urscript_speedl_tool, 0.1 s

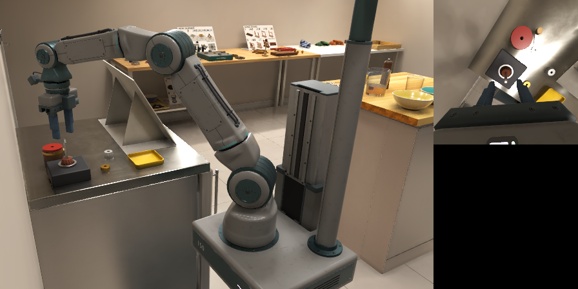R -441 401 1034, -1 100 0, 32 0 95, 47. Base. Camera 552, 1 38 92, 100 -3 0

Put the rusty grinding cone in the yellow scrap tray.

speedl(in_tool([0.000, 0.000, 0.156, 0.00, 0.00, 0.00]), a=5)
rq_move(146)
set_base([0.000, 0.000, 0.00])
